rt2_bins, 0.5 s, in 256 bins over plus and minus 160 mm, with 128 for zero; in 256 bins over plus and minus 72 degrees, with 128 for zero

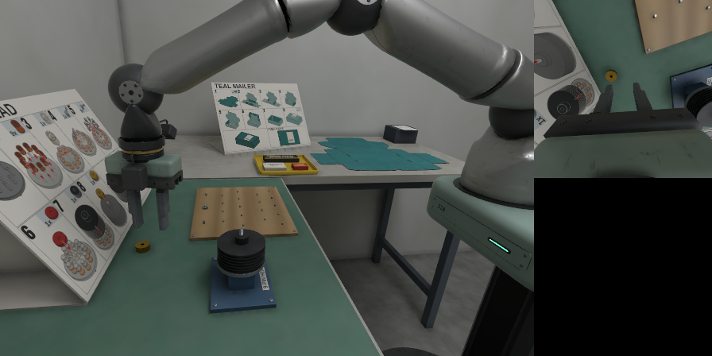R 718 -13 868, 0 1 -100, -98 22 0, 36. Base. Camera 588 476 1133, -14 -93 -35, -99 14 4

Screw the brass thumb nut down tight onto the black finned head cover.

0 144 118 114 128 128 157 171 128 128 128
